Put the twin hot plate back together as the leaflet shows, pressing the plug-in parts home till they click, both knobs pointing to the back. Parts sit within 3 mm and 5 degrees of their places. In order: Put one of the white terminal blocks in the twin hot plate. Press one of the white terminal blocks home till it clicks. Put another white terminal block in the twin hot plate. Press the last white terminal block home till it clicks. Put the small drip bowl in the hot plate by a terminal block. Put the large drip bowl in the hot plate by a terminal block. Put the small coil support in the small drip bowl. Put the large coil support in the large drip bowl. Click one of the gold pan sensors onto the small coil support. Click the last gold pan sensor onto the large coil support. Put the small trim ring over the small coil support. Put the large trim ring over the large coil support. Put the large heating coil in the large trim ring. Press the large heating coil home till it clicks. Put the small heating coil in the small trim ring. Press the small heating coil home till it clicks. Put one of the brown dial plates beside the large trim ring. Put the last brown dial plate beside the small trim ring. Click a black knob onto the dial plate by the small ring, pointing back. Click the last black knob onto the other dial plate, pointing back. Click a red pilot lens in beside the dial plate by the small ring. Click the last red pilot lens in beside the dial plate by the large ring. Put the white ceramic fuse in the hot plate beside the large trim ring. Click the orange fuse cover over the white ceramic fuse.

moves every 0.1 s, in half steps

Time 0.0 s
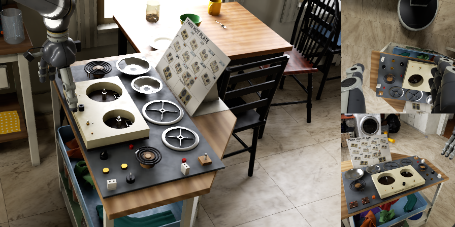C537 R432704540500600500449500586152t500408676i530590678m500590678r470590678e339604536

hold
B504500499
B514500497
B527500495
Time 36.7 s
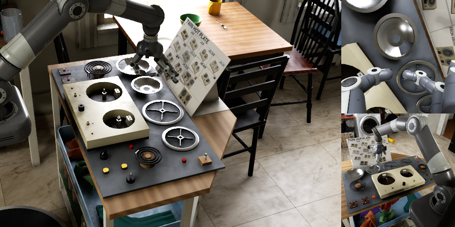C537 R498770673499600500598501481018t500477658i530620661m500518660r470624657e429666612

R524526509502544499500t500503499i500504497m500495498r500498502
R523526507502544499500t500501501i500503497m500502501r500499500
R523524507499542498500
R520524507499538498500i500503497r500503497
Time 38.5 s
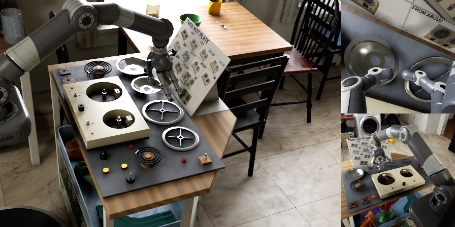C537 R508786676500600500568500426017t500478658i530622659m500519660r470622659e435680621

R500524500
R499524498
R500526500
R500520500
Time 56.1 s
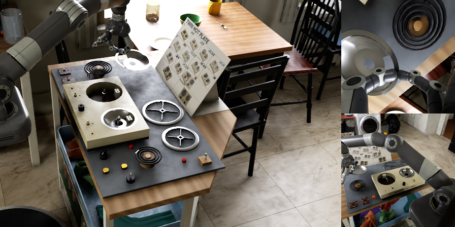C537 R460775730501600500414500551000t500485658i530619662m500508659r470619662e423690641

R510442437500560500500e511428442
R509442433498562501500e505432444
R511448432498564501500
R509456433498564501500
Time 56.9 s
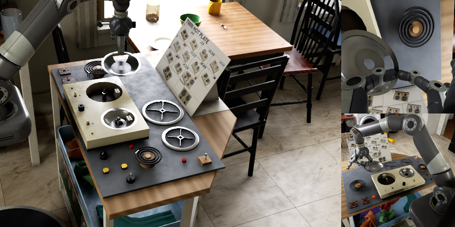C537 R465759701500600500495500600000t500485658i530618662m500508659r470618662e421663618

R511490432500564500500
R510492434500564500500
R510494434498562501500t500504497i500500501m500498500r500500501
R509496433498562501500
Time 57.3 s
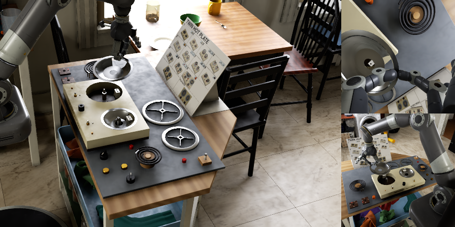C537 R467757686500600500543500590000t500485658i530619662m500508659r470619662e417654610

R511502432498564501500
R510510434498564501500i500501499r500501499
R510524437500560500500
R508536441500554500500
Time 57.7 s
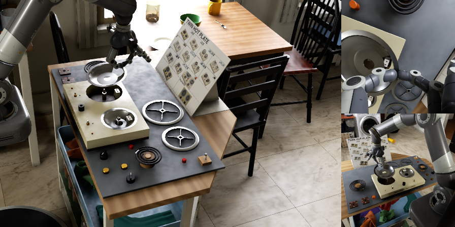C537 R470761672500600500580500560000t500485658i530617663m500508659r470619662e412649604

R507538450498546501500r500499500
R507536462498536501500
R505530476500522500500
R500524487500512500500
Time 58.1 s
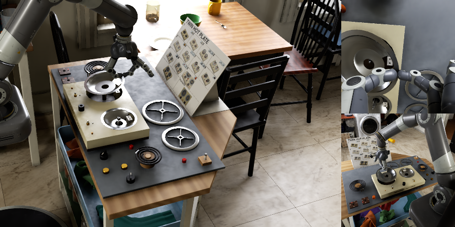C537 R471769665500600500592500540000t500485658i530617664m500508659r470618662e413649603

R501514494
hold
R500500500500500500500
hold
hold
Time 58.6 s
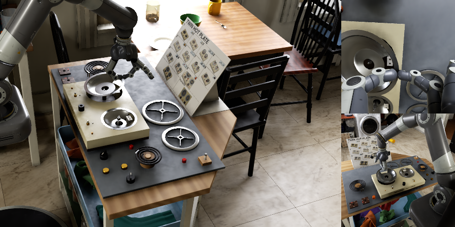C537 R471770664500600500592500539000t500485658i530617664m500508659r470618662e413649603

R501510502
R501522502500502500500
R501524502
R500518500
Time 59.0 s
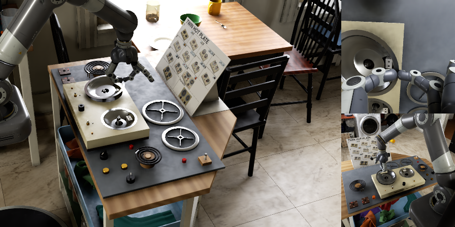C537 R471774665500600500593500538000t500485658i530617664m500508659r470618662e415651604

R500514500
R500514500
R500516500
R499516498
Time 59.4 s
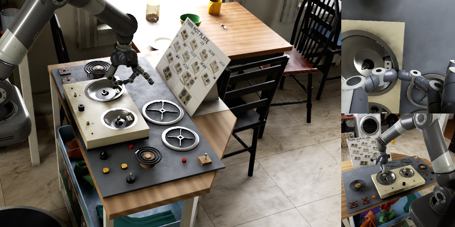C537 R471778665500600500593500538000t500485658i530617664m500508659r470618662e416652605

R499514498
R500514500
R500514500
R500514500e510508497
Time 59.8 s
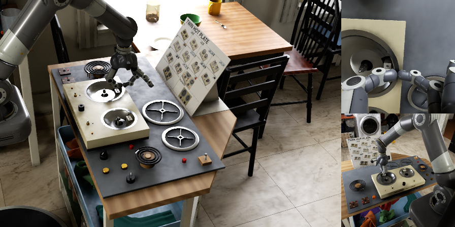C537 R471781664500600500593500538000t500486658i530617664m500508660r470618662e417653606

R500510500
R500506500
R500502500
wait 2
Rt500502499i500502498m500499500
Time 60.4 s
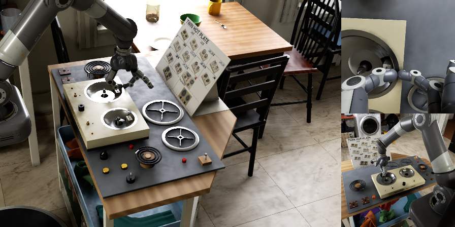C537 R471782665500600500593500538000t500486658i530617664m500509660r470618662e418654605

R500500500t500500501i500501500m500499500
Rt500498500m500502500
Rt500497500i500501499m500503500
Rt500495500m500505500
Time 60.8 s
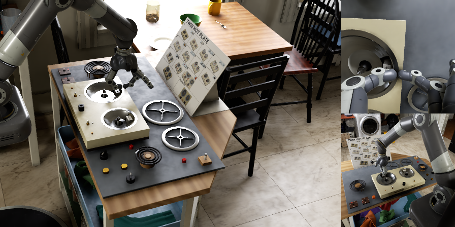C537 R471782665500600500593500538004t500484658i530617664m500511660r470618662e418654606

Rt500491500i500502498m500510500r500502499
Rt500491500i500505496r500504497
Ri500506495r500505496
Rt500499500i500505496
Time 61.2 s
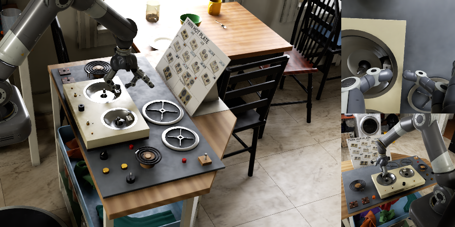C537 R471782665500600500593500538021t500475658i530622660m500519660r470622659e418654606

Rt500502500i500503497r500503498
R503490498t500497500i500502498m500505500
R508472491500498500500m500505500r500501499
R522460476500496500500i500504496
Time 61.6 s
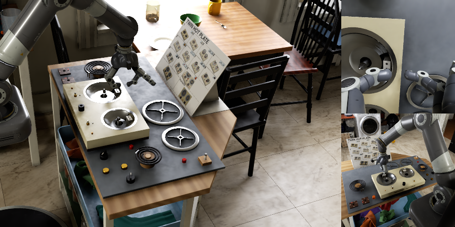C537 R472778663500600500592500539027t500474658i530621660m500524660r470624657e418653604

R543460455500492500500m500502500
R561470438500490500500
R571482428500488500500
R576492425502488499500
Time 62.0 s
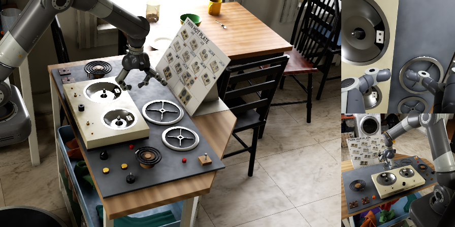C537 R486772649501600500589499546029t500473658i530622660m500525660r470625657e419652597

R575498423502488499500
R575502423500488500500
R576506422499488498500
R575514423499488498500
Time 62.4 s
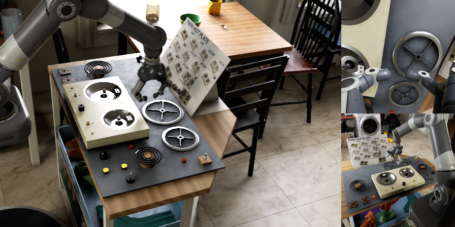C537 R503773632501600501584499555029t500473658i530622660m500525660r470625657e426655590

R574522426500488497500
R573530427502488499500
R570534427502488499500
R568536431500490497500
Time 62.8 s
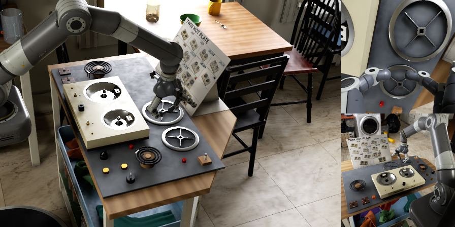C537 R519780616501600502578498562029t500473658i530621660m500525660r470625657e436663583

R565536433500490497500
R556534442500490497500
R547530452500492497500
R535524466
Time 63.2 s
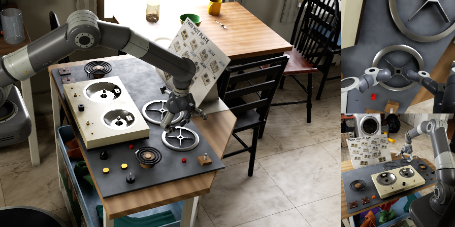C537 R531787604502600502574497567029t500473658i530622660m500525660r470625657e444672578

R521520479499498498500
R512514489
R504506495
hold
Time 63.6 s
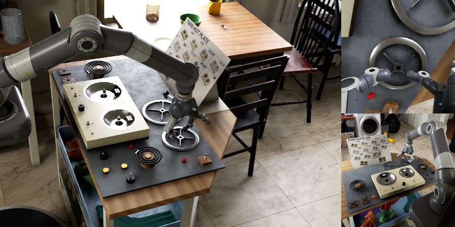C537 R533790602502600502573497568029t500473658i530622660m500525660r470625657e447676577

hold
hold
R504510502500498500500
R507520502
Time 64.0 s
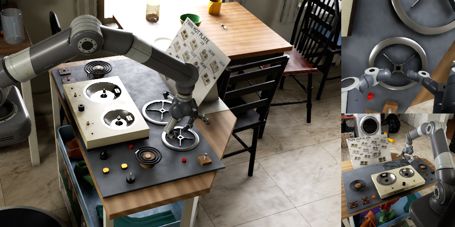C537 R533791602502600502573497568029t500473658i530622660m500525660r470625657e447676577

R504524502
R500522500
R500516500
R500512500
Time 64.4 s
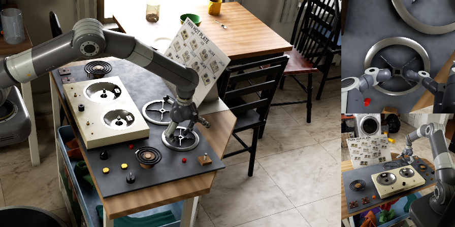C537 R534796602502600502573497568029t500473658i530622660m500525660r470625657e449679578

R500506500
hold
hold
Rt500506500i500503497m500495500
hold
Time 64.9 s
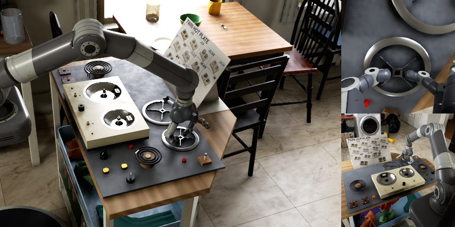C537 R534796602502600502573497568027t500474658i530621660m500524660r470625657e449679578

Rm500495500
Rt500503500m500495500
Rt500502500m500495500
Rt500498500m500495500
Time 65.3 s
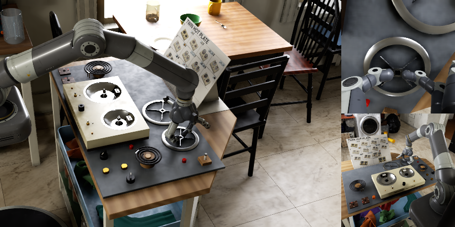C537 R534796602502600502573497568016t500478658i530621661m500518660r470625657e449679578

Rt500499500m500499500
Rt500501499i500503498m500497498r500497502
Ri500499501m500497498r500493506
Rt500503499i500495504m500496498r500492506
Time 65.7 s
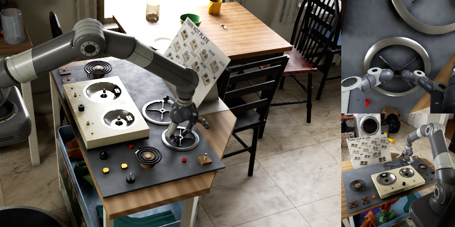C537 R534796602502600502573497568015t500478658i530622660m500516660r470622659e449679578

Ri500493505r500492506
Rt500503499i500494505r500492506
R500498500i500494505r500493505
R500492500i500494504r500493505
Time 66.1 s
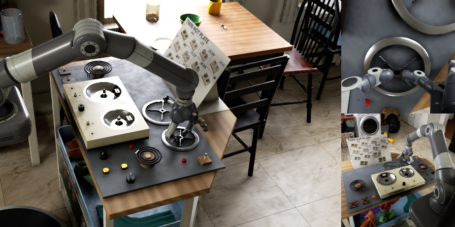C537 R534796602502600502573497568015t500478658i530614666m500516660r470612667e449679578

R500482500t500503499i500498501r500492505
R500468500i500499500r500493504e493486490
R500466500i500497502
R500474500i500495503
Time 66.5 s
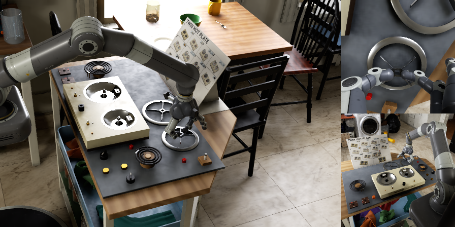C537 R534790602502600502573497568015t500478658i530610668m500516660r470604672e448677576

R500488500
R500496500
Ri500497501
hold
hold
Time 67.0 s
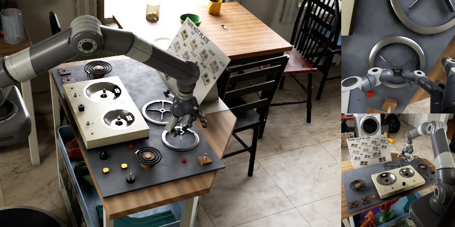C537 R534789602502600502573497568015t500478658i530603672m500516660r470603672e447676576

hold
R486484501500502500500
R468468504500506500500
R448452507500508500500i500501500m500496499r500501500
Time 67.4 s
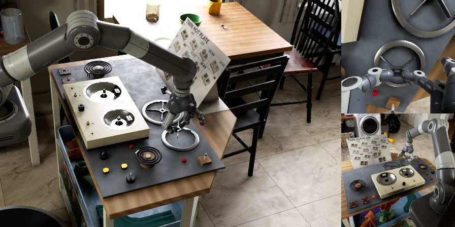C537 R529784603502600502575497566015t500478658i530603672m500516660r470603672e444672576

R432444509500510500500i500502499r500502499
R420440511500514500500
R413442511500514503500i500502499r500502499
R404458513500516503500
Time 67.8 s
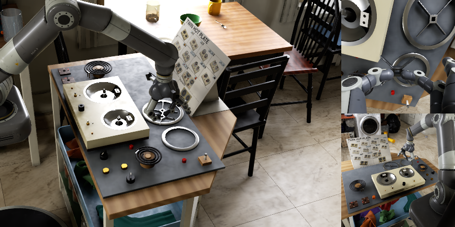C537 R511772605503600502581497558014t500478658i530606671m500516661r470606671e430656576

R397476513500518503500
R392484514498516504500r500501499
R394488515498516504500i500501499
R400496513500516503500
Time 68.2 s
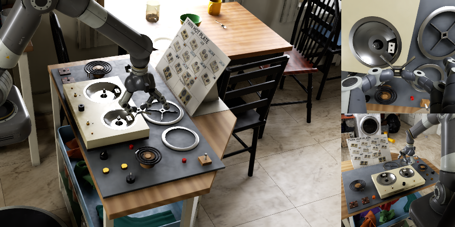C537 R488769608502600501588498547014t500478658i530607670m500516661r470607670e413644578

R408504512500516503500
R424516510500512503500
R443524508500508503500
R466526505500506503500
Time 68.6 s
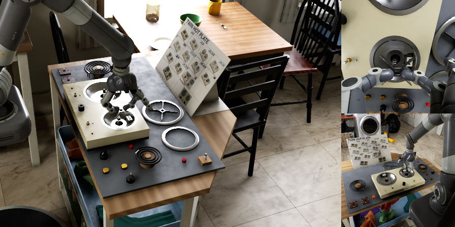C537 R473773610502600500592498540014t500478658i530607669m500516661r470607670e403639579

R484522502
R493514500
hold
hold
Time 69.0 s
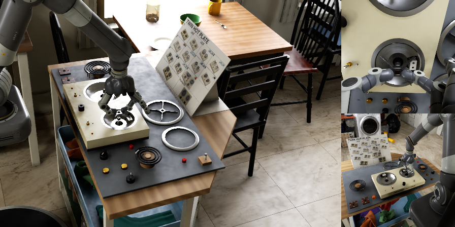C537 R471775610501600500592499539014t500478658i530607669m500516661r470607670e404640580

hold
R502502499500502497500
R502506499
R500508500
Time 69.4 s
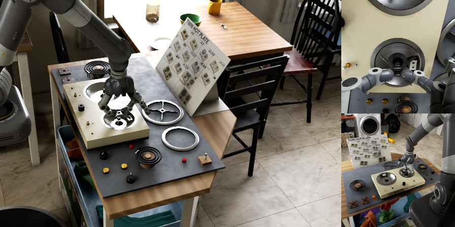C537 R471776610502600500593498538014t500478658i530607669m500516661r470607670e404640580

R501512502502500499500
R501514502
R500516500
R500516500
